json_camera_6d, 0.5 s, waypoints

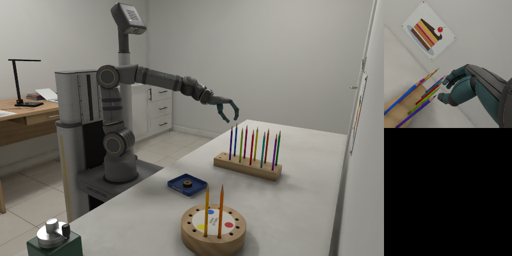R 155 -36 1078, 41 91 7, 83 -33 -45, 20, tips 13 23 104, 20 56 105, 6 56 105. Base. Camera 1252, 3 -96 -28
{"arm": {"position": [0.155, -0.036, 1.078], "rotation": [0.388, -0.246, 0.888, 0.827, -0.332, -0.454], "gripper": 0.020, "thumb": [0.013, 0.023, 0.104], "index": [0.020, 0.056, 0.105], "middle": [0.006, 0.056, 0.105]}, "base": [0.000, 0.000, 0.000]}

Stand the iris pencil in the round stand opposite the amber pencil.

{"arm": {"position": [0.154, -0.005, 1.088], "rotation": [0.388, -0.246, 0.888, 0.827, -0.332, -0.453], "gripper": 0.011, "thumb": [0.013, 0.027, 0.104], "index": [0.020, 0.052, 0.105], "middle": [0.005, 0.050, 0.105]}, "base": [0.000, 0.000, 0.000]}
